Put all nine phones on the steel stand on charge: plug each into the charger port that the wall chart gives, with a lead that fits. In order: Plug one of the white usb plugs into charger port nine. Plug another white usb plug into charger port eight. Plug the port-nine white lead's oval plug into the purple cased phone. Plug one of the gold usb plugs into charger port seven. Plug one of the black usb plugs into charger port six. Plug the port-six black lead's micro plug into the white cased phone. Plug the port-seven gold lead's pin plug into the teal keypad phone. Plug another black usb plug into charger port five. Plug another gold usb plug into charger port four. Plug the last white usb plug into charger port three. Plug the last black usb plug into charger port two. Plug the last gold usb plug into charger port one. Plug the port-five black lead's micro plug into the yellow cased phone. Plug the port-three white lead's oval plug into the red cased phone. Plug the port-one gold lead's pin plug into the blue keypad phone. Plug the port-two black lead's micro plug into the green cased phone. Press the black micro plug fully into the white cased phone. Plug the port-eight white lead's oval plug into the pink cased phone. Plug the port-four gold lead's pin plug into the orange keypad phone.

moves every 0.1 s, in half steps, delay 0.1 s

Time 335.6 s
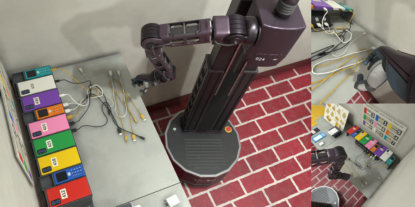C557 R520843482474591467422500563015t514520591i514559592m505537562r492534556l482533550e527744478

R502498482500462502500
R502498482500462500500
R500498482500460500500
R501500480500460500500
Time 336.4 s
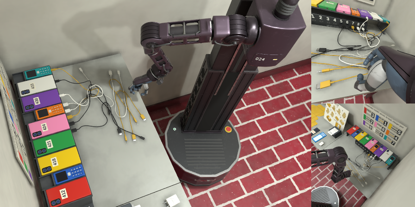C557 R521843474495591458401500511015t514520591i514559592m505537562r492534556l482533550e527743479

R503500480500460500500
R501500480500460500500
R501502480500460500500
R503502480500462500500
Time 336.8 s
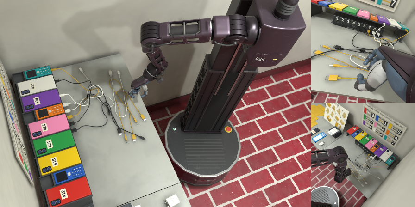C557 R521843470508591458402500482015t514520591i514559592m505537562r492534556l482533550e527743479

R503502480500462500500
R501500480500462500500
R501500480500466500500
R502502482500470500500
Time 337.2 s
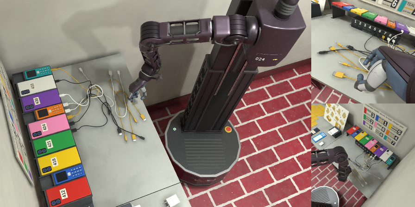C557 R521844466519591462410500456015t514520591i514559592m505537562r492534556l482533550e527742479

R502502484500478500500
R503502486500486500500
R503500488
hold
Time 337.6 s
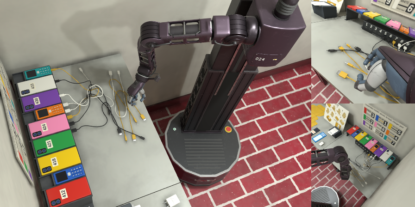C557 R521844463525591466419500442015t514520591i514559592m505537562r492534556l482533550e527742479

hold
hold
R498498500500508500500t500501499i500499499
R494496501500518500500t501504499i501496499m500500499r500500499l500500499
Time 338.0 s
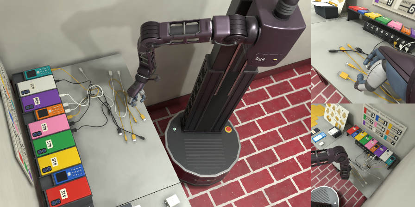C557 R522844462525590466419500441015t514520591i514559592m505537562r492534556l482533550e527742479

R492496500500528500500t500501500i500498500m500500501l499500500
R490496500501534502500t501504499i501496499m500500499l500500499
R490498498501536502500t500502501i500497501m500500501r499500500l500500501
R490498498500538500500t500501500i500498500m500500499l501500500
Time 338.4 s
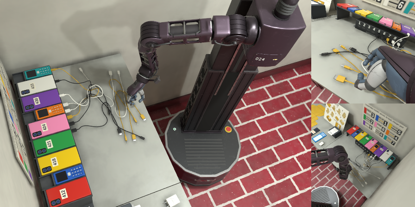C557 R519844463518591462410500456012t514522590i514557591m505537562r492534555l482533550e527741478

R490498500500538500500t500501501m500500501r500500501l500500501
R490498500500538500500t500501499i500497499m501500500r501500500
R490500500500536500500t500501500i500499500m500500501
R490500500500536500500t500502499i500497499m500500499r500500499l500500499
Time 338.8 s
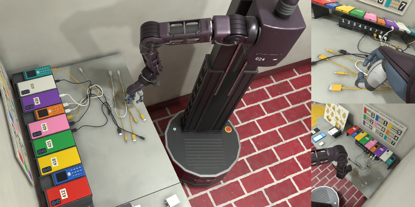C557 R516844463508591458402500482008t514524590i515554591m505537562r492534556l482533550e527741477

R490500500500538500500t500500501i500501501m499500500r499500500l501500500
R488500497500538500500
R488500499501536502500m500500501
R490500500501536502500i500501500
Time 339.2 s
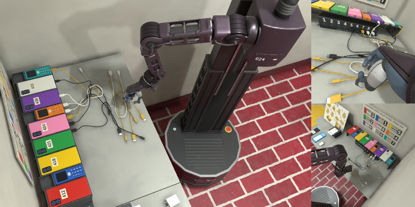C557 R513844463497590457400500509007t514525591i515553592m505537562r491534555l482533550e527741476

R492500498500532500500
R492502498500528500500
R492502498500522500500
R494502499500514500500
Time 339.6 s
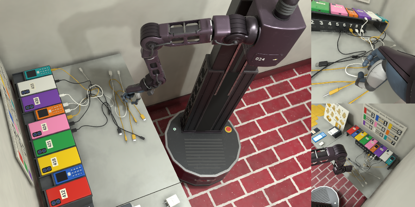C557 R511844463487591460405500532008t514525591i515554592m505536562r491534555l482533550e527741475

R496500499
hold
hold
hold
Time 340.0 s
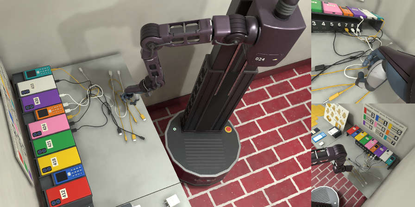C557 R510845463484591461407500537008t514525591i515554592m505536562r491534555l482533550e527742475

R495508486t500501500i500499500
R489520475500498500500
R487538468500494500500
R488552471502494500500
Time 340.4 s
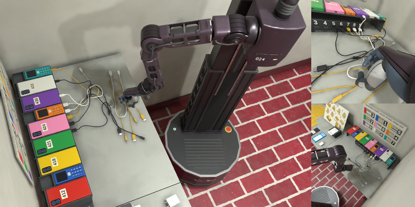C557 R508847460485591460407500536007t514526591i515554592m505536562r491534555l482533550e527743475

R492554480502496500500
R497546487500496500500
R501536494
R502526499
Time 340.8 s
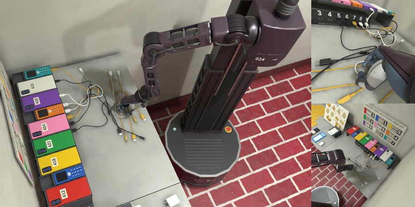C557 R506858456486591460406500533006t514526591i515554592m505536562r491534555l482533550e531753476

R502518500
R500512500
hold
R502500499
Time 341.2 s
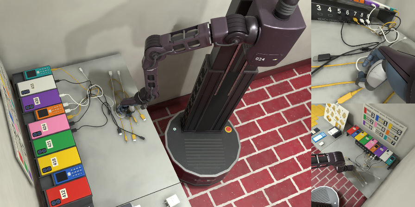C557 R506862456486591460406500533006t515526591i515554592m505536562r491534555l482533550e533758476

hold
Rt500499500
hold
Rt500503500i500495500
hold
Rt500504500i501495500
Rt500503500i501495500
